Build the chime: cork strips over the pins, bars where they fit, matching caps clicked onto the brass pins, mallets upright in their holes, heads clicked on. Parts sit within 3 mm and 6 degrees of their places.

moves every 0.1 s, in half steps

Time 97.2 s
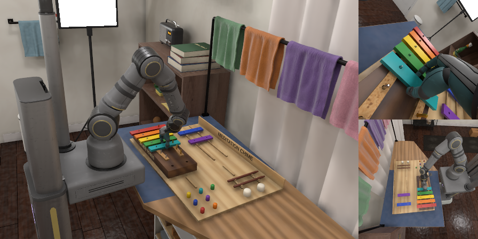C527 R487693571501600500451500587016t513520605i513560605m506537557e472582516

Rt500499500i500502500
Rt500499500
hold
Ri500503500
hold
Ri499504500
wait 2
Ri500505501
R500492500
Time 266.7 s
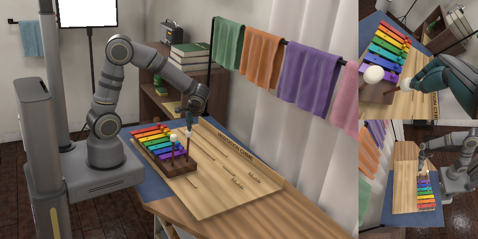C527 R512657545501600500490500600000t512533605i514542605m506536557e450572515

R500518500
R502518500
R500520498
R500524498
R500524498
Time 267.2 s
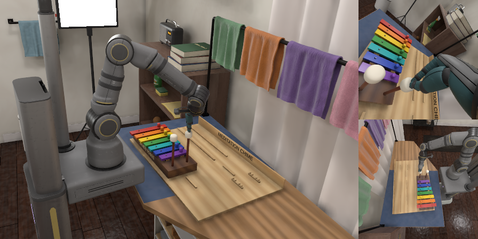C527 R512658546501600501491499600000t512533605i514542605m506536557e450572515

hold
hold
R500510498
R500494498
R500480498500500502500
R500468500
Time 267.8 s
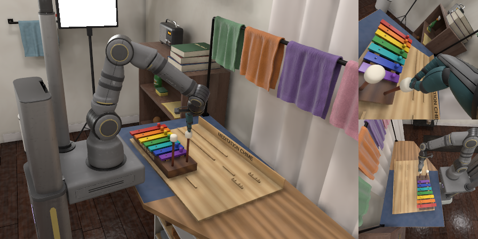C527 R512657545500600500491500600000t512533605i514542605m506536557e450572514

R500470500
hold
hold
hold
hold
R502488499t500503499i500499500m500500501
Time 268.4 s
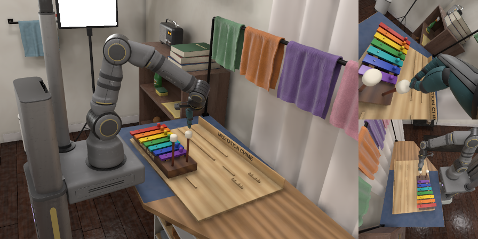C527 R512654546500600500491500600000t512533605i514542605m506536557e448571514

R503474497t500492501i499511502m500500503
R510458494t500479500i499522501m500500505
R519450488t500476500i499525500
R538448479i499520498
R553454470
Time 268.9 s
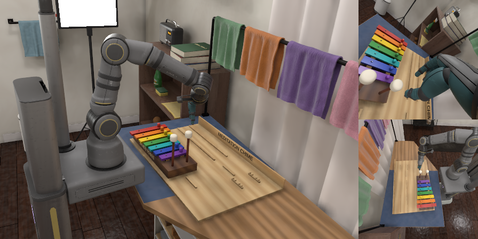C527 R515645544500600500491500600027t512512605i513566606m506536562e447571513

R562470466
R560488466
R548508473
R533518482
R517516490
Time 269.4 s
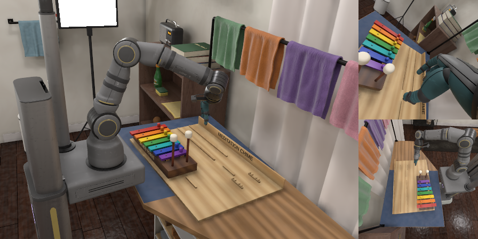C527 R526643537500600500491500600033t512508605i512571605m506536562e457574516

hold
hold
hold
hold
hold
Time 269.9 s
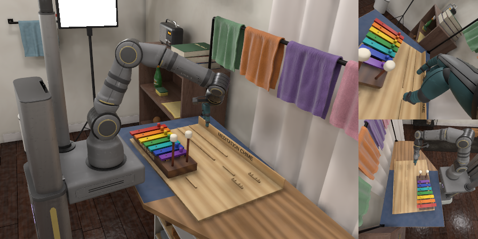C527 R527644537500600500491500600033t512508605i512571605m506536562e458574516

hold
hold
hold
hold
hold
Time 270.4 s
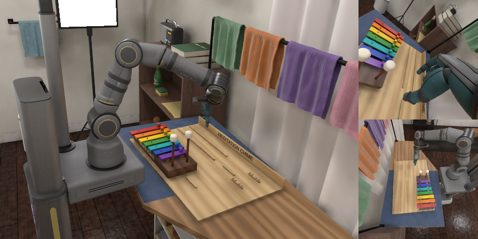C527 R527644537500600500491500600033t512508605i512571605m506536562e458574516

done
